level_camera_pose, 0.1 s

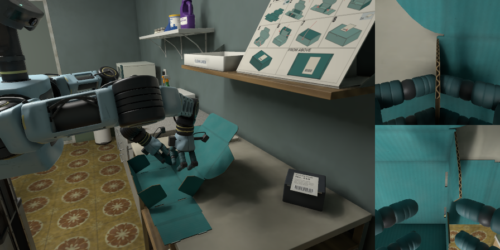R -38 411 724, -13 99 -4, 38 1 -93, 33, tips 19 -25 109, 19 24 109, -19 25 109, -19 -24 110. L -101 477 945, 62 74 25, 38 0 -93, 0, tips 19 6 107, 19 -6 108, -19 -6 107, -19 5 107. Base. Camera 1403, -1 33 95, 100 4 0
R491603431487599496538501407033t500500500i500500500m500500500r500500500 L475619486562574525538500407000t500500500i500500500m500500500r500500500 B500500500

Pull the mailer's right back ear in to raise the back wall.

R499601429485599494538500407033m500500501 L475620487563573526538500407000t500488489i500519480m500519482r500482483
